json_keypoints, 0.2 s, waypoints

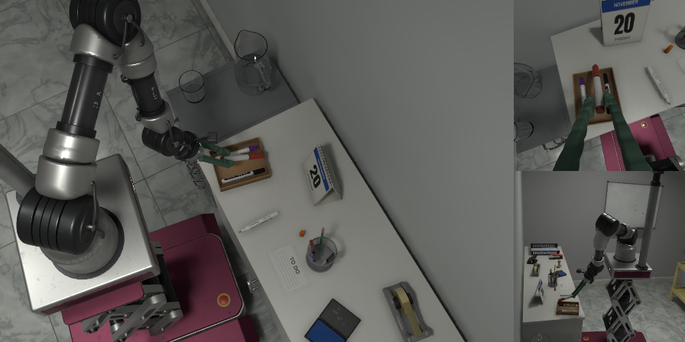R 405 164 116, 51 -4 -86, -5 -100 2, 15. Camera 330 -436 1561, 9 35 -93, 94 -35 -4
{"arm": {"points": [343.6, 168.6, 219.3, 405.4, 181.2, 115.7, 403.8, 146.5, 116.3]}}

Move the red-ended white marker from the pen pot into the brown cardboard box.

{"arm": {"points": [334.9, 181.1, 207.5, 399.2, 192.5, 105.6, 397.0, 161.1, 105.5]}}
